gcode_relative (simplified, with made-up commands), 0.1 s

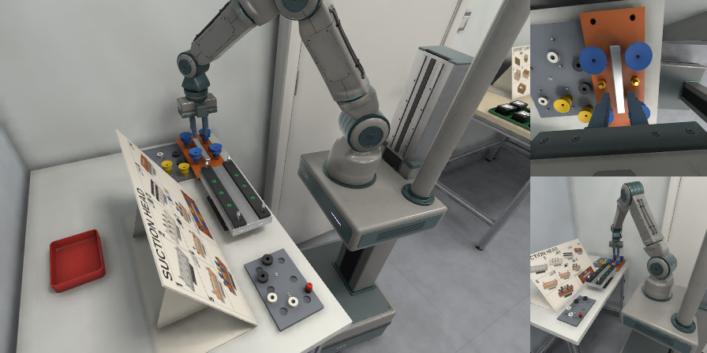R 472 -266 106, -1 0 -100, -99 -16 1, 25. Base. Camera 586 591 621, -30 -72 -63, -94 33 7

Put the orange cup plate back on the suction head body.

G91 G1 X0.7 Y-0.3 Z-0.1
